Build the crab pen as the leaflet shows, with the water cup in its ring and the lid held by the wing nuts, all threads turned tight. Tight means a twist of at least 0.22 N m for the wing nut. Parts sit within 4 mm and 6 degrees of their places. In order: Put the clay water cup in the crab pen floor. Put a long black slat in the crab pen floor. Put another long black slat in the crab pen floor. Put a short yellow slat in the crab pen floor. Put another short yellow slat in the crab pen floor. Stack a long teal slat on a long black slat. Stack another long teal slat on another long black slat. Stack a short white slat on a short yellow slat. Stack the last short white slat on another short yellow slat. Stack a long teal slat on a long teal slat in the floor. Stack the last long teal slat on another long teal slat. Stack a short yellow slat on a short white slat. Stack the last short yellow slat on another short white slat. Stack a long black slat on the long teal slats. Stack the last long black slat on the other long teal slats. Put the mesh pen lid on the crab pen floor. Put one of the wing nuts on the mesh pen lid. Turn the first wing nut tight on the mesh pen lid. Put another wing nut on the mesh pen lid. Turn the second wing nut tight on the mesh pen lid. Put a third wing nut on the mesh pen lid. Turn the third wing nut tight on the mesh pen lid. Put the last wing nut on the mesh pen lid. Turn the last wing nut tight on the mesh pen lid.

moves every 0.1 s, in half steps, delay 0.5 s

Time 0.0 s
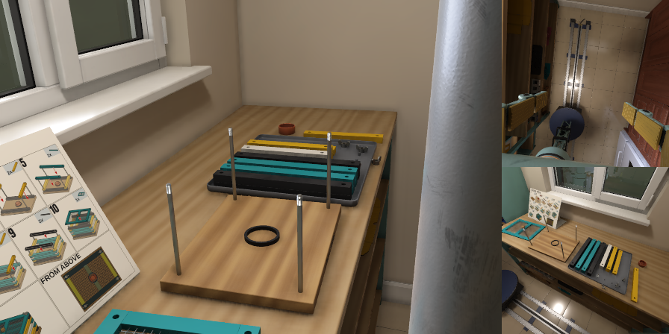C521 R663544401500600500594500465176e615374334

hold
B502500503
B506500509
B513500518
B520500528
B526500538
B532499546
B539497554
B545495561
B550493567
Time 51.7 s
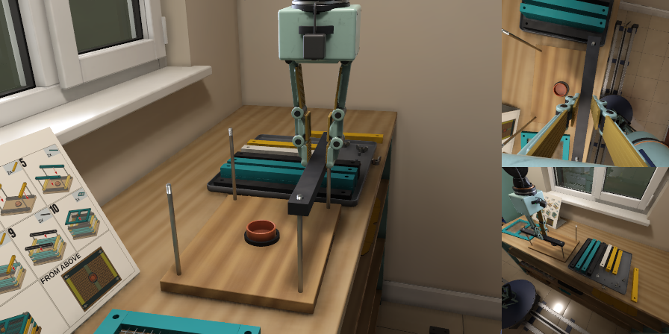C521 R525572447500600501596500471029e545376411

R500608500
R500596500
R500574500
R501546497500500500500
R500526500
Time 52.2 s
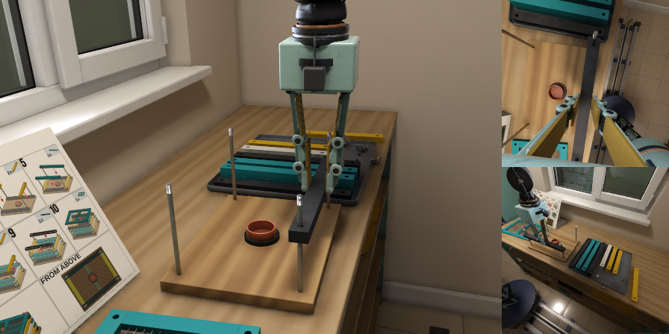C521 R525590447500600500596500471029e536389427

R500510500
R500504500497500499510
R500504500497500499509
hold
hold
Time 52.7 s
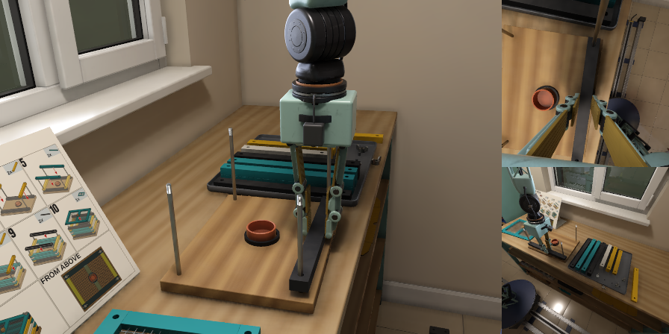C521 R525607447500600501596500471029e529404441

hold
hold
hold
hold
R500484500
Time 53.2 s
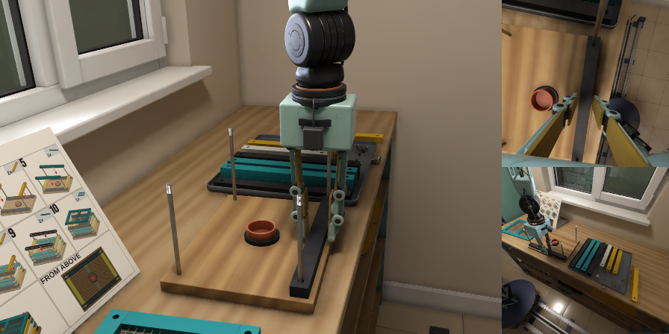C521 R525608447500600500596500471038e528406442

R501466502500498500495
R502436512500488500500
R502416526500478500500
R502400538500470500500
R502396542500466500500
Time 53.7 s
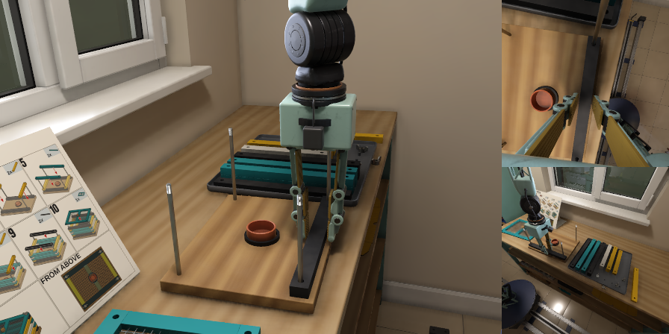C521 R525608447500600500596500471038e528406442

R503398548499464498500
R505400552499464498500
R503404557499462498500
R503412566500462500500
R504428577500462500500
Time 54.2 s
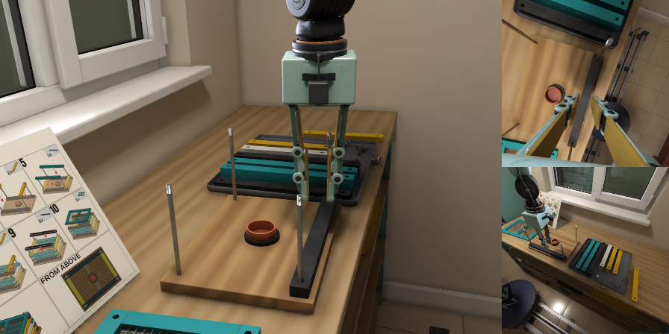C521 R526588453499600501599501488033e538391430

R507446589500462500500
R506474601500462500500
R506502610502462499500
R507530612502462499500
R507544607502462499500
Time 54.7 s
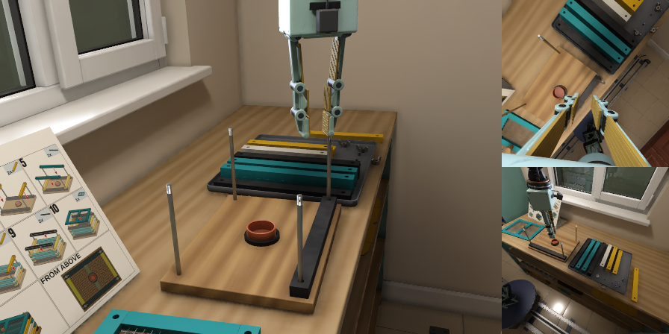C521 R527563468499600500598501522033e551377415

R507556603504462500500
R504566597504462500500
R507572594504464500500
R508574591507464501500
R507576589507464501500
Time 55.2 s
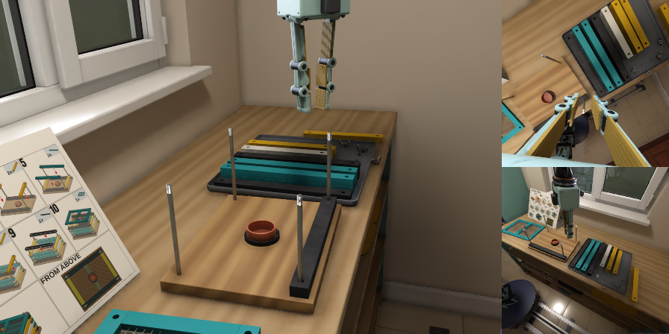C521 R529562497500600498582502557033e554385429

R506576588505464502500
R506578588504466500500
R506574583504468500500
R503564569507472501500
R503552553507480501500
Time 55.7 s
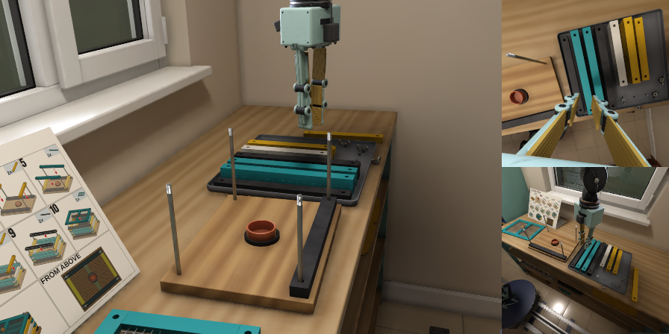C521 R530578519500600498561502579033e552400447

R503534528505488502500
R499524512
R499514503
hold
hold
